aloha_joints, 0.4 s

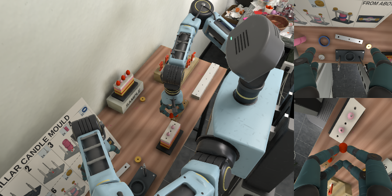R joints 108 30 -103 131 99 -77 68, 298 -53 137, 0 -2 -100, 86 51 -1, 12, tips 19 -13 130, 19 15 131, -19 5 130, -19 -6 130. L joints -21 121 25 119 -64 77 -55, 402 300 204, 0 0 -100, -6 -100 0, 112, tips 19 66 131, 19 -66 131, -19 -66 131, -19 66 131. Torso joints 683. Base. Camera 86 518 974, 31 -55 -78, -89 -46 -3
[-0.369, 2.120, 0.429, 2.080, -1.121, 1.336, -0.963, 1.00, 0.019, 0.066, 0.131, 0.019, -0.066, 0.131, -0.019, -0.066, 0.131, -0.019, 0.066, 0.131, 1.890, 0.518, -1.805, 2.290, 1.735, -1.352, 1.182, 0.11, 0.019, -0.013, 0.130, 0.019, 0.015, 0.131, -0.019, 0.005, 0.130, -0.019, -0.006, 0.130, 0.683, 0.000, 0.000, 0.000]

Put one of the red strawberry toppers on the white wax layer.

[-0.369, 2.120, 0.430, 2.080, -1.120, 1.335, -0.963, 1.00, 0.019, 0.066, 0.131, 0.019, -0.066, 0.131, -0.019, -0.067, 0.131, -0.019, 0.066, 0.131, 1.898, 0.223, -1.741, 2.123, 1.795, -1.329, 1.523, 0.00, 0.019, -0.004, 0.127, 0.019, 0.000, 0.124, -0.019, -0.009, 0.123, -0.019, 0.008, 0.123, 0.683, 0.000, 0.000, 0.000]
